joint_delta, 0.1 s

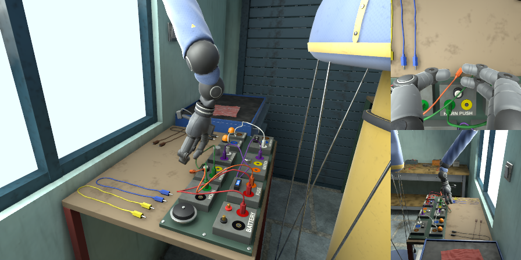R joints 94 10 -147 121 -49 -34 -45, 547 -137 72, 25 -14 -96, -53 -85 -1, 21, tips 0 -22 159, 15 21 160, -15 21 160. Torso joints 932. Base. Camera 600 580 453, -10 -93 -36, -99 10 1

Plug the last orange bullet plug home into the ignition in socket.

R468557503497567439405499t500500500i500500500m500500501 T496 B500500500
